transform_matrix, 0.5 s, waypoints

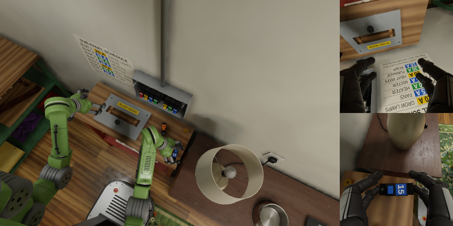R 503 -201 944, 9 -56 -83, -99 -16 -1, 53, tips 18 -35 147, 18 34 146, -18 44 147, -18 -44 147. L 513 282 1116, 56 11 -82, 14 97 22, 91, tips 18 53 146, 18 -53 147, -18 -53 147, -18 54 147. Base. Camera 296 -211 1972, 36 14 -92, 45 -89 4
right matrix: 0.128 -0.987 0.094 0.503 -0.815 -0.158 -0.557 -0.201 0.565 -0.005 -0.825 0.944; gripper: 0.053; thumb: 0.018 -0.035 0.147; index: 0.018 0.034 0.146; middle: -0.018 0.044 0.147; ring: -0.018 -0.044 0.147
left matrix: -0.820 0.139 0.556 0.513 0.237 0.966 0.108 0.282 -0.522 0.220 -0.824 1.116; gripper: 0.091; thumb: 0.018 0.053 0.146; index: 0.018 -0.053 0.147; middle: -0.018 -0.053 0.147; ring: -0.018 0.054 0.147
base: 0.000 0.000 0.000

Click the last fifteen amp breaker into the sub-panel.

right matrix: 0.128 -0.988 0.090 0.503 -0.815 -0.156 -0.558 -0.201 0.566 -0.002 -0.825 0.979; gripper: 0.055; thumb: 0.018 -0.036 0.147; index: 0.018 0.035 0.146; middle: -0.018 0.021 0.144; ring: -0.018 -0.023 0.145
left matrix: -0.815 0.131 0.565 0.513 0.229 0.968 0.106 0.282 -0.533 0.216 -0.818 1.116; index: 0.018 -0.054 0.147; middle: -0.018 -0.052 0.146; ring: -0.018 0.053 0.146
base: -0.001 -0.001 0.000
